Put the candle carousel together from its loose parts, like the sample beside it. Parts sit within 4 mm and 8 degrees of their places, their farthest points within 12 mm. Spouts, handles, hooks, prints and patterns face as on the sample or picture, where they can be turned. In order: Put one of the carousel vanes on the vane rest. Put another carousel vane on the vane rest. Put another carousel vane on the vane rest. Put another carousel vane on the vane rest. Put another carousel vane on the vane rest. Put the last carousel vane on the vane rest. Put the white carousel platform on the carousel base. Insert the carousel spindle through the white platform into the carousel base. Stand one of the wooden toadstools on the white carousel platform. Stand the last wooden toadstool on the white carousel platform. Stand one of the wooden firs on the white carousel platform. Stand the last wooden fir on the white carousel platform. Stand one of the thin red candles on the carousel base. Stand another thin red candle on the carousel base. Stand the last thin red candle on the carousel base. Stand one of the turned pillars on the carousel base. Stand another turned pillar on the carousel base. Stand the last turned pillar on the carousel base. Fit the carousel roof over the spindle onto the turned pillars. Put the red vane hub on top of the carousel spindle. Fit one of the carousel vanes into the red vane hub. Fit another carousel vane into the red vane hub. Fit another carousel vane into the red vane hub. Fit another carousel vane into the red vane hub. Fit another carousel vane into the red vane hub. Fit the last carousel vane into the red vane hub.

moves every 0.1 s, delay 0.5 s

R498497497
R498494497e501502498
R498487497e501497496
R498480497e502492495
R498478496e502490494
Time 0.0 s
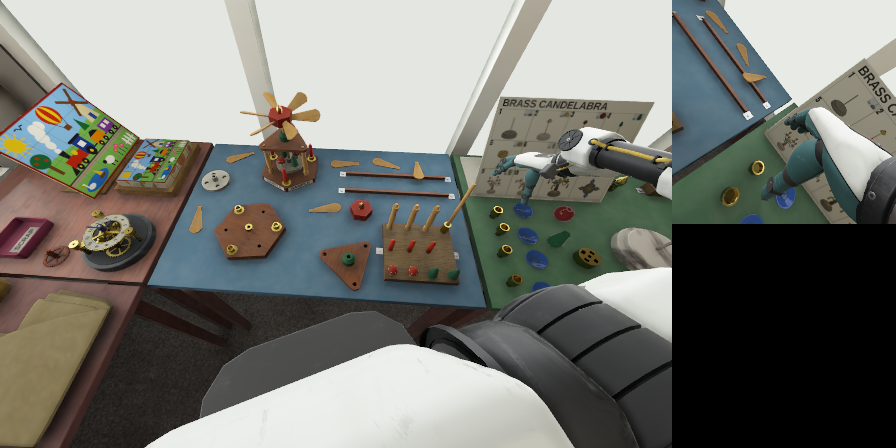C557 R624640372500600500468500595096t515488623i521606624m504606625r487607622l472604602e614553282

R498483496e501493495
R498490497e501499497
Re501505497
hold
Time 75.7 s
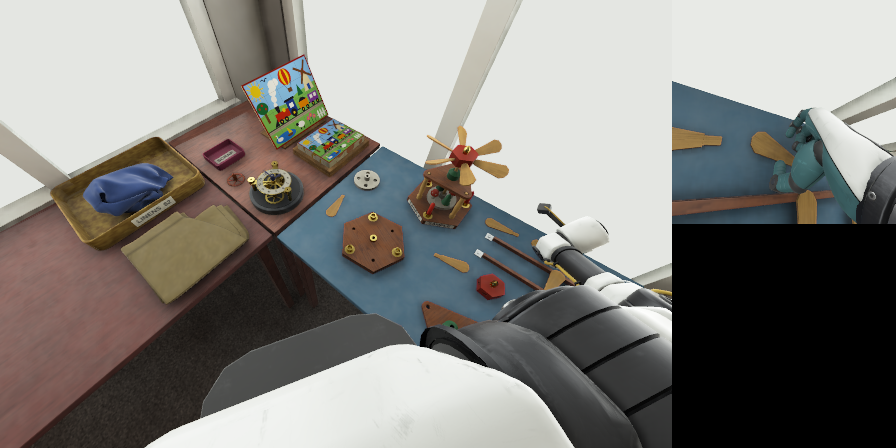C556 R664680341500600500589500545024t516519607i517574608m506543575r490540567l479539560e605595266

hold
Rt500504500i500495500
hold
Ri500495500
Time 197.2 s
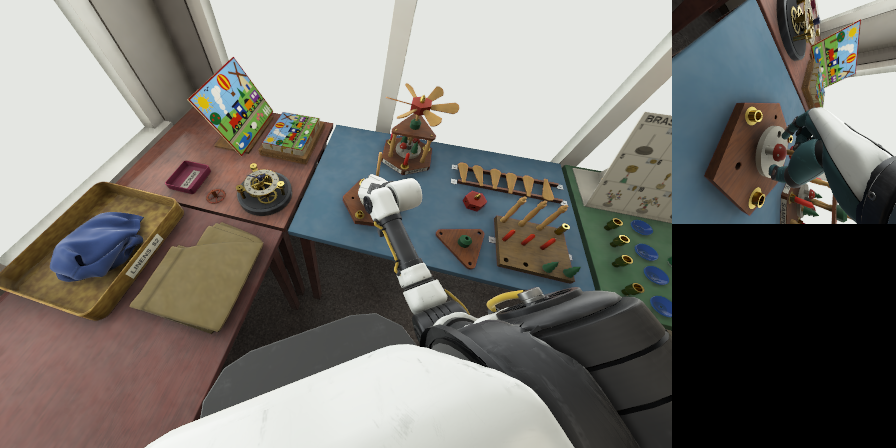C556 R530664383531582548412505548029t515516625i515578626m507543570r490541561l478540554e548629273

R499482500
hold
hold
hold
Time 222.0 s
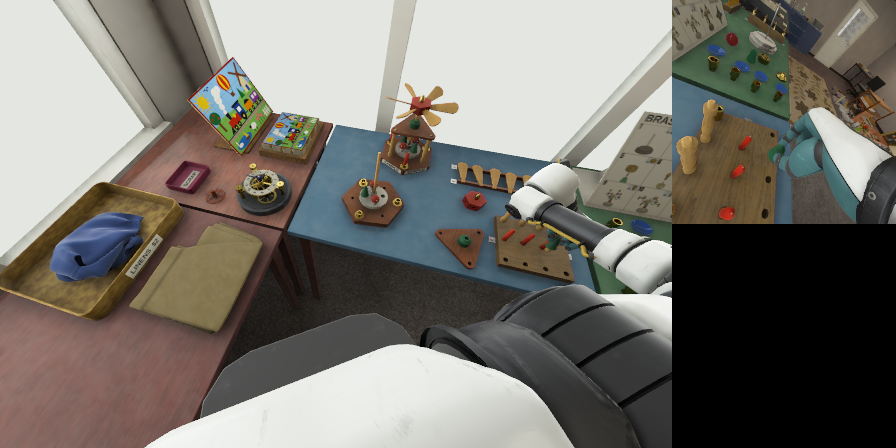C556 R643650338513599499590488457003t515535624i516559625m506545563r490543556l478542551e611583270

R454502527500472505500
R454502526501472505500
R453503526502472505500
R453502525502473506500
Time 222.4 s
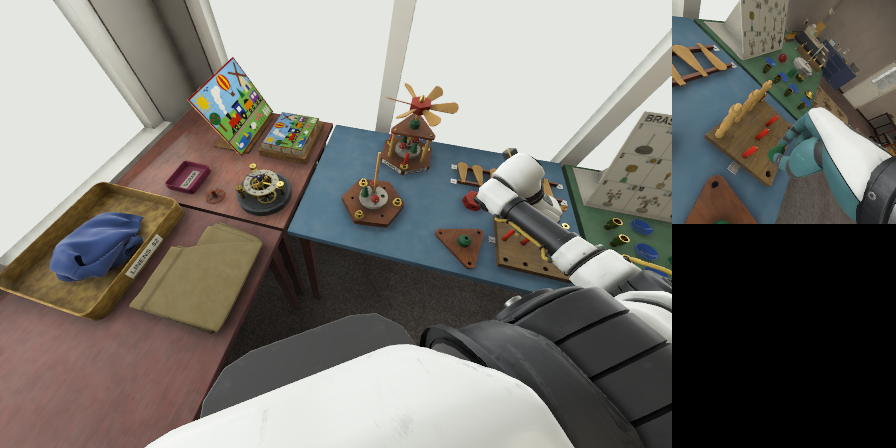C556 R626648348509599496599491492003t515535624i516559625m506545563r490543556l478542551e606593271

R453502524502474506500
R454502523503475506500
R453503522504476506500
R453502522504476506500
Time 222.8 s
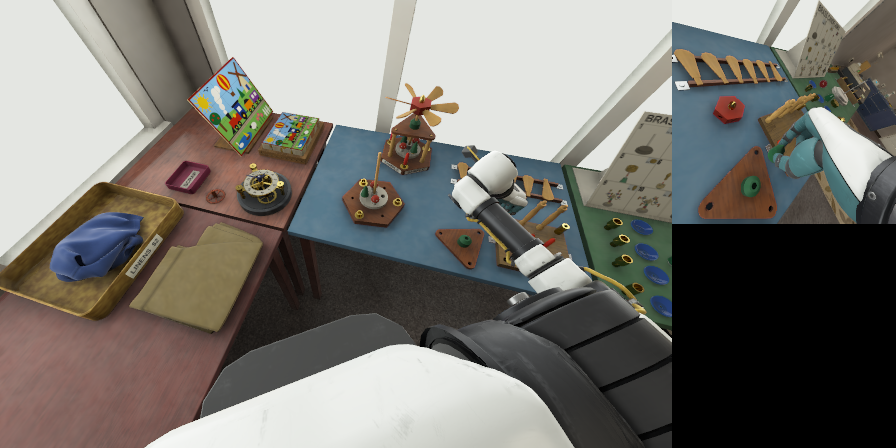C556 R607648359504600498594497533003t515535624i516559625m506545563r490543556l478542551e596604272

R453502521504477506500
R452502521505477506500
R452502520505478506500
R452503520505479506500
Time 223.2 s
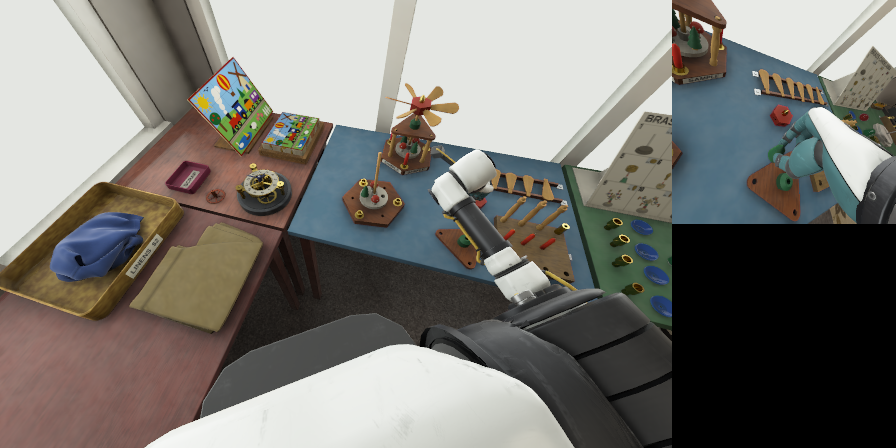C556 R587650370496600501575503566003t515535624i516559625m506545563r490543556l478542551e586613274

R454504518505481505500
R458506515504483504500
R468507511503487504500
R479508507502491503500
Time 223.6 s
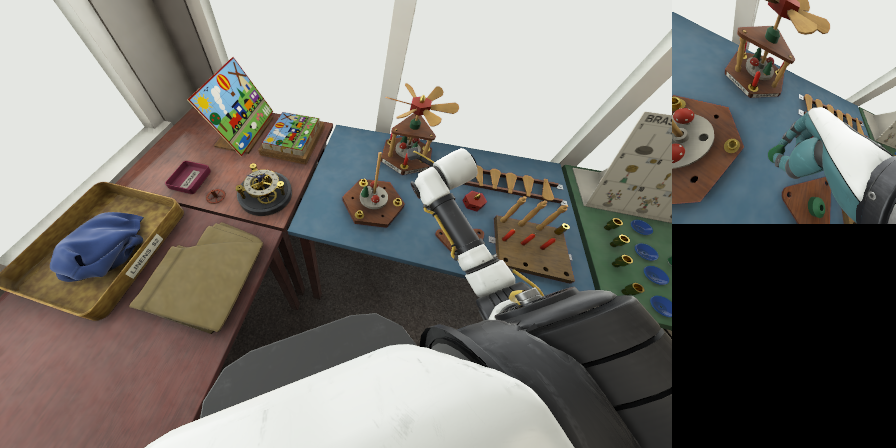C556 R564652381485599504544503590003t515535624i516559625m506545563r490543556l478542551e572619279

R487507503502495501500
R492504502501497501500
R495501500
hold
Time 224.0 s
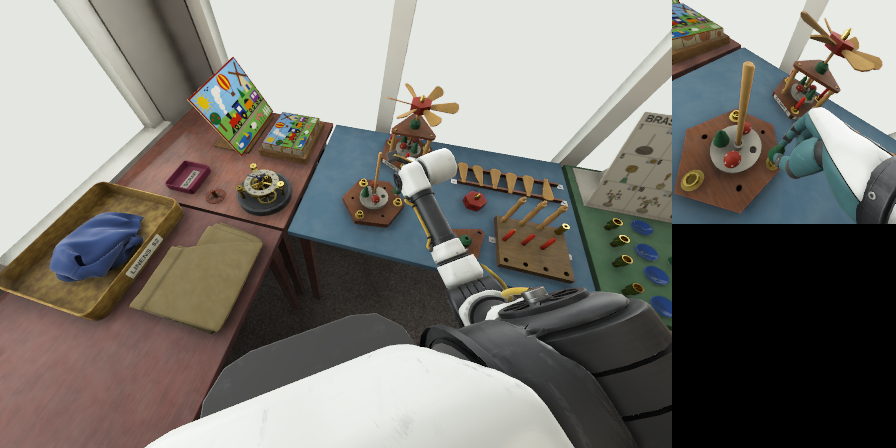C556 R545654389477597505518499598003t515535624i516559625m506545563r490543556l478542551e561622284

R499498499501500500500
R500498499
hold
hold
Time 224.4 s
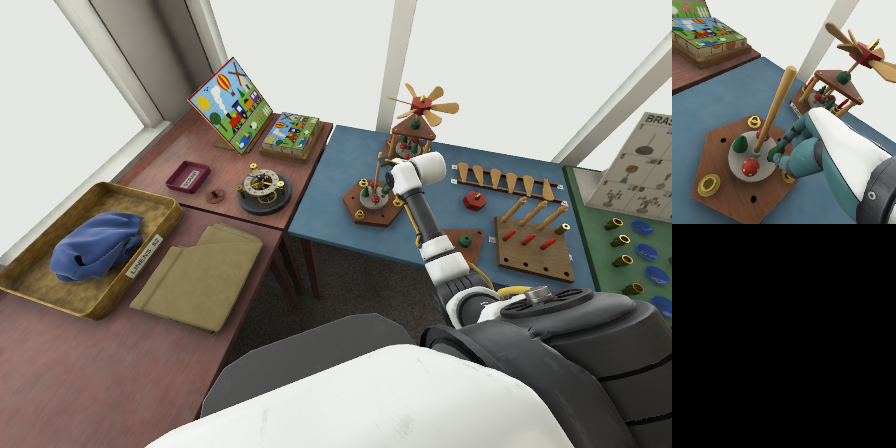C556 R540657391475597505510498599003t515535624i516559625m506545563r490543556l478542551e558622285

hold
Rt502510497
R500499499
R501500499
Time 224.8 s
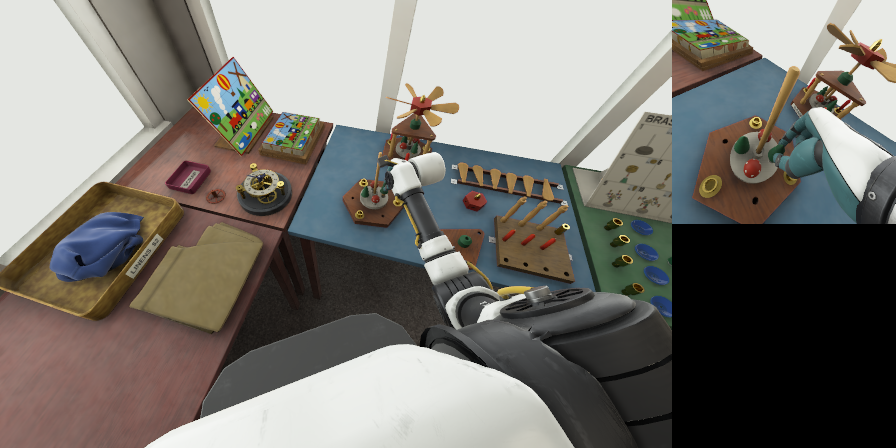C556 R540657391475597505510497599003t515535624i516559625m506545563r490543556l478542551e558622285

hold
hold
hold
hold
hold
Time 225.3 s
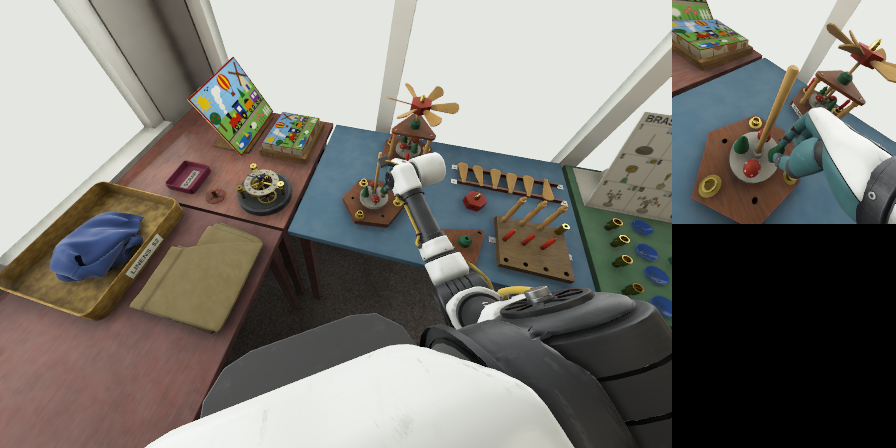C556 R540657391475597505510497599003t516534624i516559625m506545563r490543556l478542551e559622284

hold
R499501499
R498504499501500501500
R499505499
R499505499501500500500
R499505499
R499505498
hold
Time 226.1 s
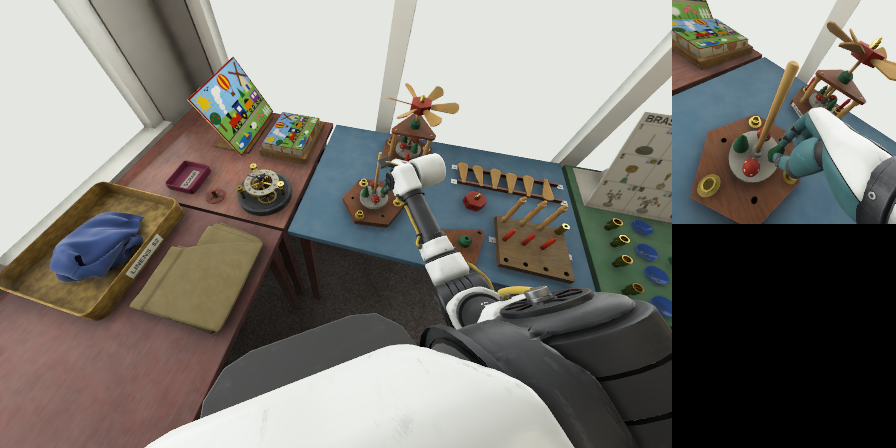C556 R540658391474596506510497599003t516534624i516559625m506545563r490543556l478542551e559622284

hold
hold
Rt500506498i501494498
Rt500501500i500499500
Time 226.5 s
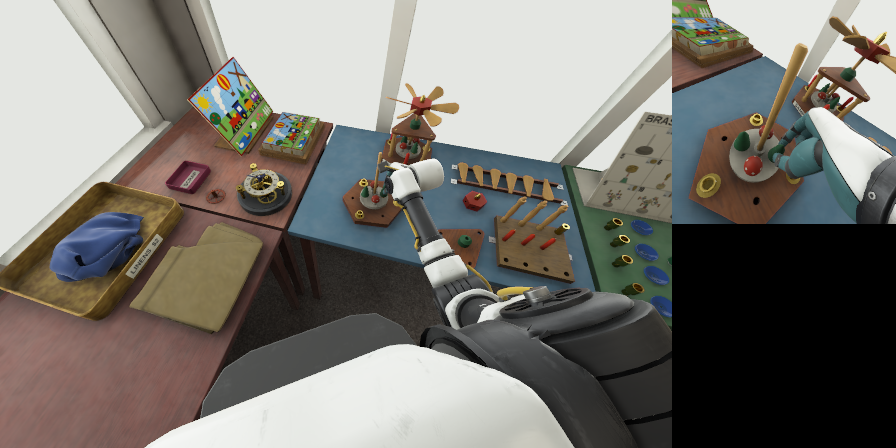C556 R540661391474596507510496599003t516534624i516559625m506545563r490543556l478542551e558623283

Rt500498500i500502500
Rt500496500i499504500
Rt500492500i499508500m500500502r500499501l500499501
Rt500489500i500511500m500499505r500499502
Rm500499504r500498506l501498505
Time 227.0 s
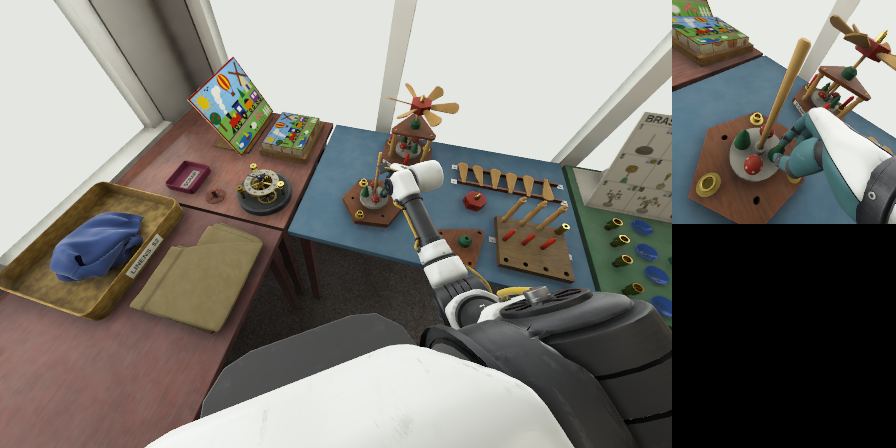C556 R540662391474596507510496599003t516534624i516559625m506545563r490543556l478542551e558623283

Rt499495500m500498505r500499504l501499504
Ri500501500m500500506l501498504
Rm500500506r500498503l500499504
R499495500r500498503l500500504
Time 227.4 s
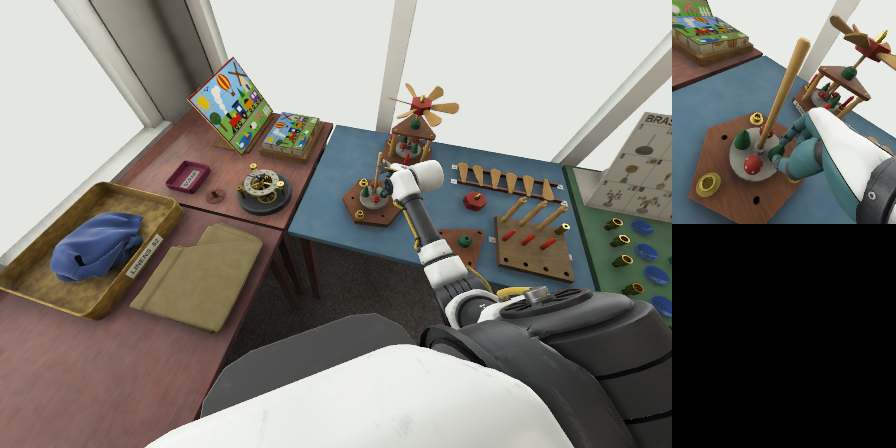C556 R540662391474596507510496599012t516528624i515566625m506545564r490542556l478541551e558623283

R499485500r500499503
R500478499
R500477499r500501501
R499482499r500501501
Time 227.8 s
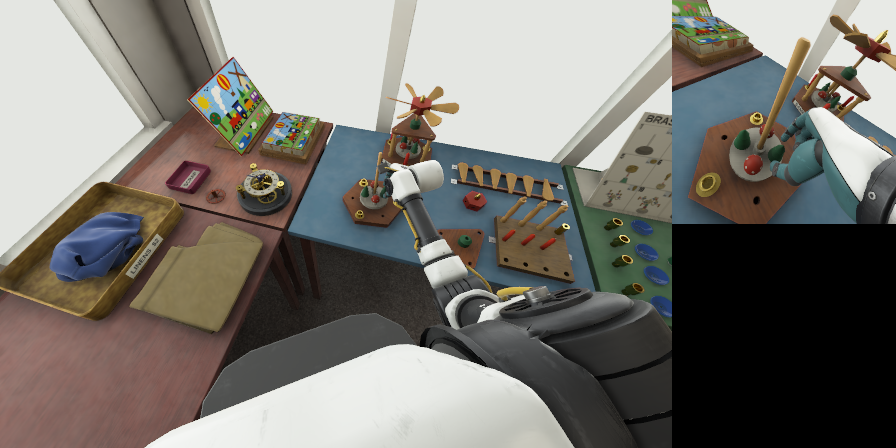C556 R540662391474596507510496599021t515521624i515572625m506543570r490541561l479539555e558623283

Rr500501501
R499496499r500500501
hold
hold
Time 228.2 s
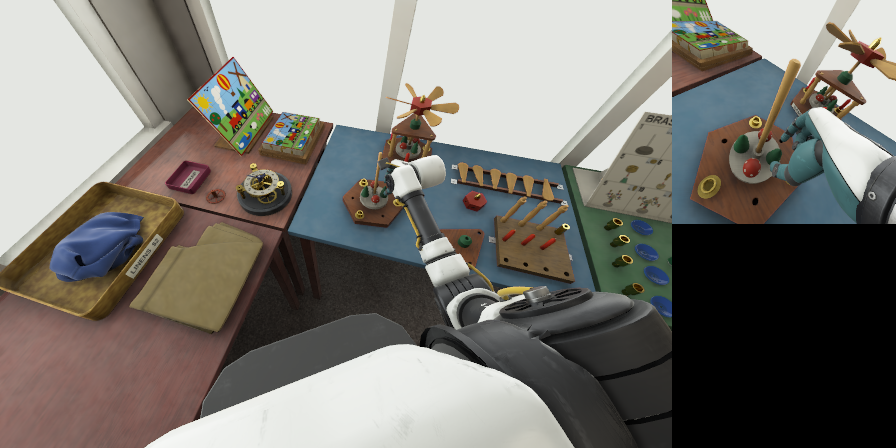C556 R540656391474596507510496599022t515521624i515572625m506543574r490539565l478539559e560622284

R503496497500502497500
R505494496500503495500
R503495496
hold
R500499499
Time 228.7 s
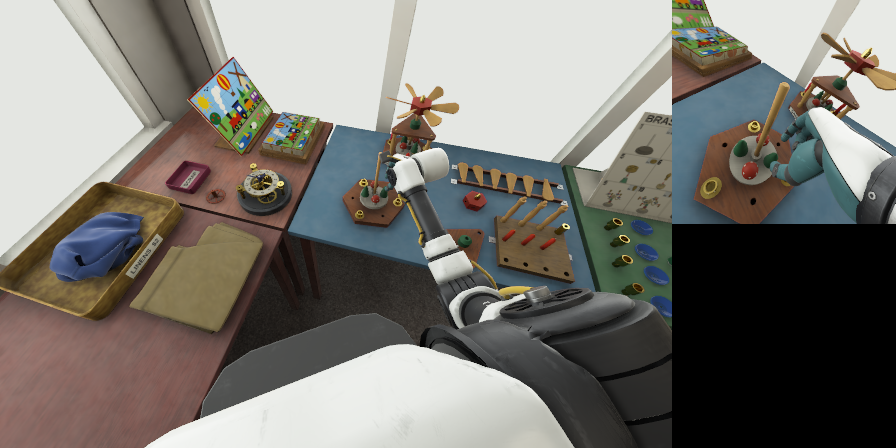C556 R540653391474596507510496599022t515521624i515572625m506543574r490540566l478539559e560622284

hold
hold
hold
Rt500499500i500502500m500500501
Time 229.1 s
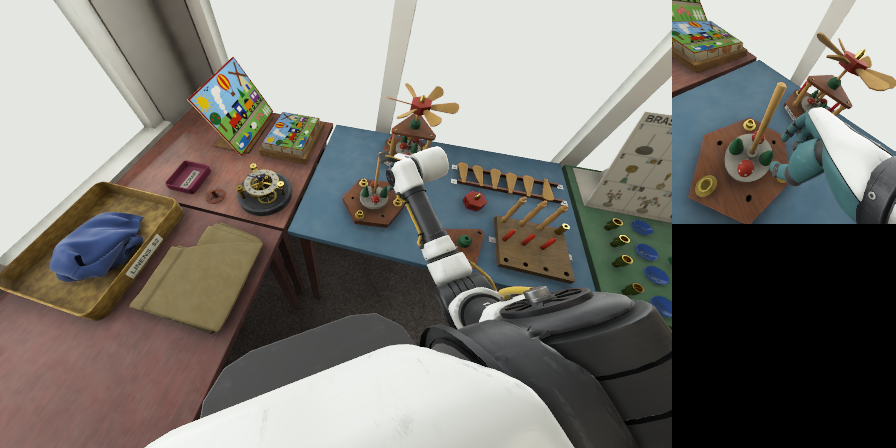C556 R542652390478597507513495599022t515521624i515572625m506543574r490540566l478539559e560622284

Rt500492502i501509502m499500509
Rt500481502i503521502m498514535
Rt500473499i506527499m499543547
Rt500476497m500555539
Ri505513497m502544515
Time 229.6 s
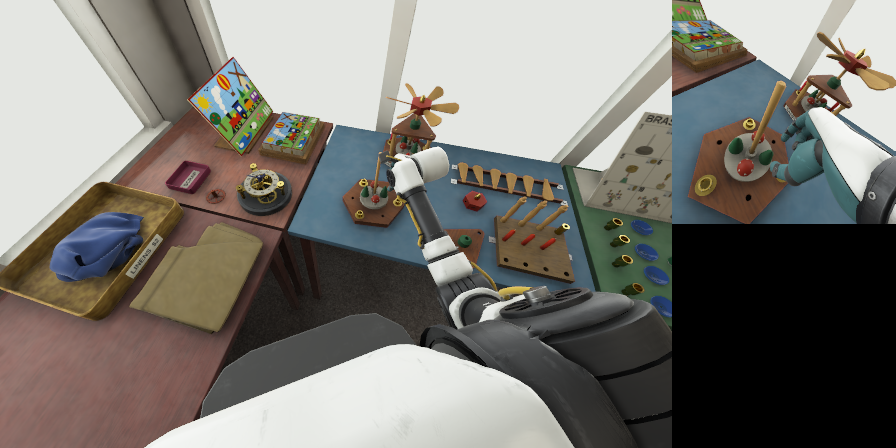C556 R542652390478597507513496599022t515521624i515572625m506543574r490540566l478539559e560622284

Rt500493498m502526501
Rm501512499
hold
R504496496500502500500t500514501i500491501m500487500
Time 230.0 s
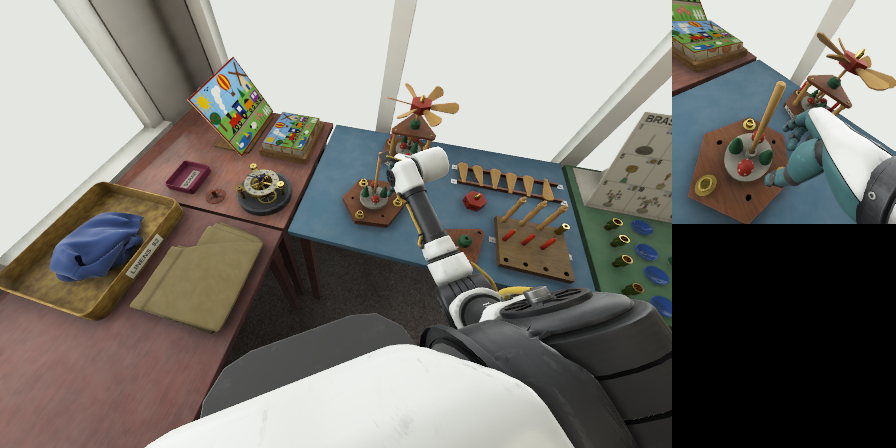C556 R542652390478597507513495599080t515495625i521600626m505580623r490540566l478539559e560622284

R516492490499507499500t500517501i500488501m500488500
R529489483498511499500t500515501i500487500m500488500
R538490478497515499500t500513500i501489500m500488500
R543493475496517498500t500515500i500488500m500488500
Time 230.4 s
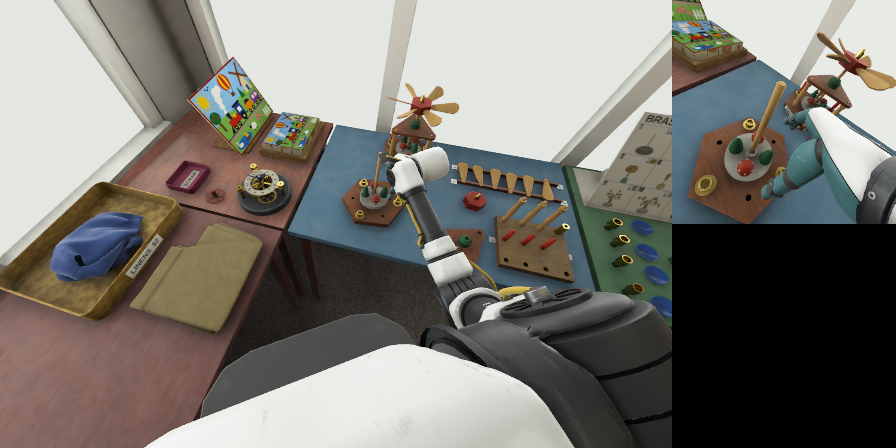C556 R542652390478597507513495599096t515488623i523606624m507606625r490540566l478539559e560622284

R545496474496517498500t500514500i500487500m500488500
R544498475496517497500t500511500i500488500m500488500
R544499475496518497500t500509500i500488500m500488500
R543500475496518497500t500499500i500499500m500499500
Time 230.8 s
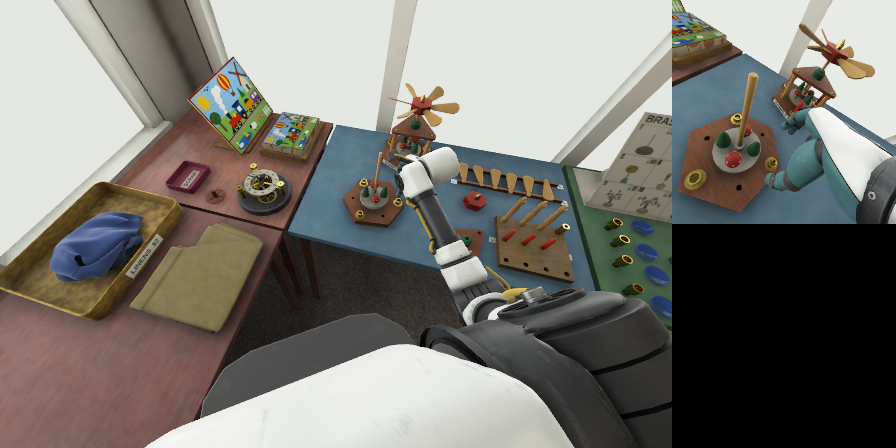C556 R553649384480598508527498596069t515507624i523590625m506590625r490540566l478539559e570620279

R543501475496518496500t501504499i500497499m500498499r500500499l500500499
R544501476496519496500t500499500i500498500m500499500r499500500l501500500
R545501476496519496500t500503500i500496500m500496500
R544502477496519495500t500506499i500496500m500495499r500501498l500500498
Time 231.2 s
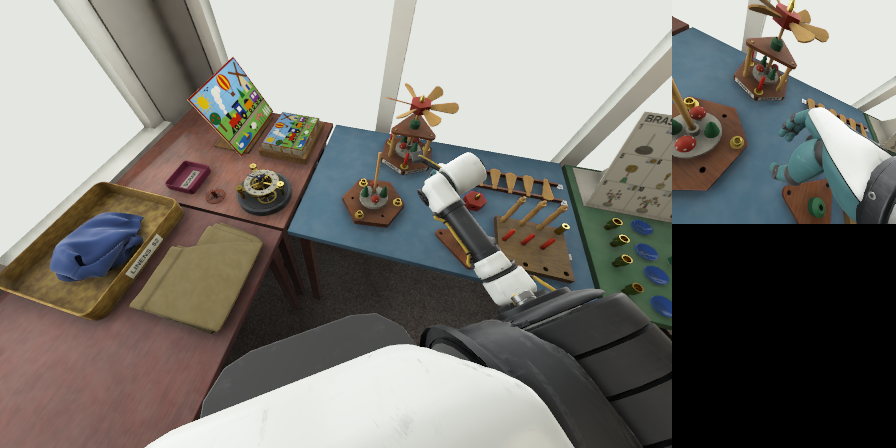C556 R570648375485599507548501588040t515521624i524576625m506576625r490540566l478539559e583615273

R544503478496520495500t500499500i500501500m499500500r500500501l500499500
R545505480497520495500t500503500i500498500m500498500r501500500
R546506482497519495500t500499500i500500501m500501500r500500501l500500501
R545507485498518495500t500504500i500497500m500498500r500500499
